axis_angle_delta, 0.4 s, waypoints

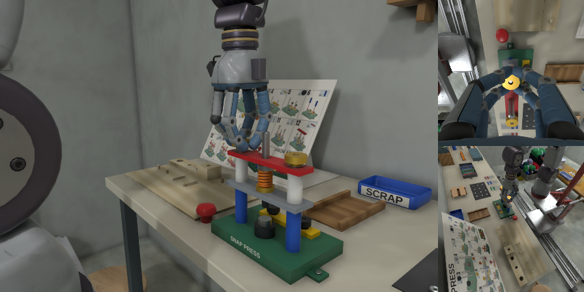R 665 86 993, 0 0 -100, 100 0 0, 0, tips 20 -4 144, 18 8 145, -18 10 146, -18 -10 146. Camera 325 -316 1104, 57 79 -22, 81 -59 -2

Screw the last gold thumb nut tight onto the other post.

position: 0.0 -0.2 0.2; rotation: 0.00 0.00 -1.00 56.5; thumb: -0.1 1.0 -0.5; index: 0.0 -1.8 -0.9; middle: 0.0 -2.2 -1.1; ring: 0.0 2.1 -1.0
